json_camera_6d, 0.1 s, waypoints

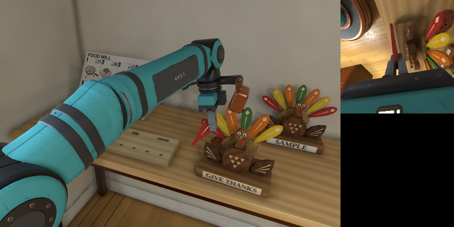R 136 39 740, 16 90 40, 36 -43 83, 7. Camera 606, 4 -88 -48
{"arm": {"position": [0.136, 0.039, 0.740], "rotation": [-0.920, -0.007, 0.393, 0.357, -0.432, 0.828], "gripper": 0.007}}

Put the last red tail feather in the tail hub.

{"arm": {"position": [0.255, 0.076, 0.703], "rotation": [-0.929, -0.158, 0.336, 0.371, -0.429, 0.824], "gripper": 0.000}}
